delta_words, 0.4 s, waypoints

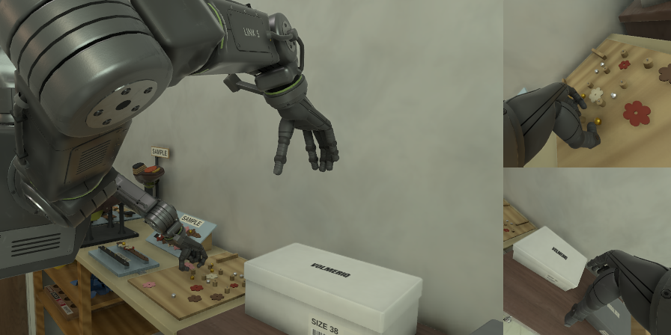R 79 76 613, 0 100 0, 73 0 68, 81, tips 13 -10 103, 18 89 104, 3 90 105, -11 90 102, -24 88 86. L -166 458 1102, 0 100 0, -74 0 -67, 16, tips 14 -19 91, 14 -59 92, 6 -36 62, -8 -34 55, -18 -33 50. Base. Camera 494, 0 13 99, 100 -2 0

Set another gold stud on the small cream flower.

R right 0 tipaway 0 L down 8 away 2 close 2t500497500i500503500m500500500r500500499l500500500 B500500500
